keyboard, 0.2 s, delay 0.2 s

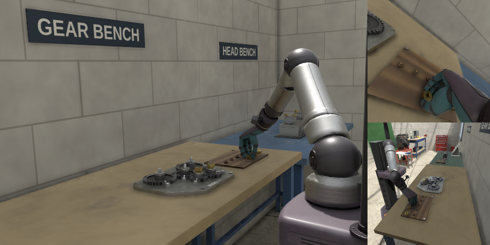R 262 367 1523, 0 100 0, -72 0 69, 22, tips 15 25 125, 21 62 126, 4 63 125, -12 59 122, -28 62 110. Base. Camera 1241, 0 14 99, 100 3 0

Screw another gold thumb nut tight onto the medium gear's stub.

> a3 r12 s3 x17 thumb 0 1 -1 index 0 -2 -1 middle 0 -2 -1 ring 0 -2 0 little 1 -2 0
